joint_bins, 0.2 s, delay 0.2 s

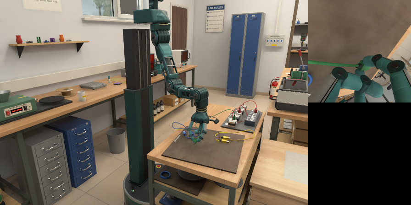R joints 30 25 74 7 -101 59, 472 -288 51, 5 -54 -84, 1 -84 54, 23, tips 0 27 111, 14 8 152, -14 8 152. Torso joints 775. Base. Camera 861 -1283 593, -52 80 -30, 84 54 -2

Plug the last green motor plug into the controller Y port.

122 135 126 160 120 146 14 128 128 128 128 128 128 128 128 128 128 128 128 128
